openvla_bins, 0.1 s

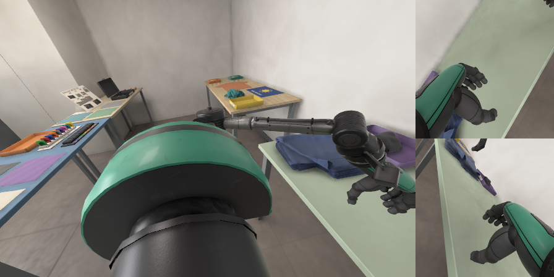R 479 429 67, 43 53 73, 25 -85 47, 73, tips 15 3 125, 21 91 126, 4 91 126, -13 91 121, -28 93 108. L 404 160 341, 12 84 54, -94 -9 34, 57, tips 15 -11 124, 21 -83 125, 4 -83 125, -12 -84 121, -28 -85 109. Base. Head 80 32. Camera 1317, -12 -83 -54

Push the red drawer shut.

128 128 128 128 128 128 193 128 128 128 128 128 128 128 128 128 128 128 128 128 128 128 128 128 128 128 128 128 151 128 128 128 128 128 128 128 128 128 128 128 128 128 128 128 121 129 137 128 128
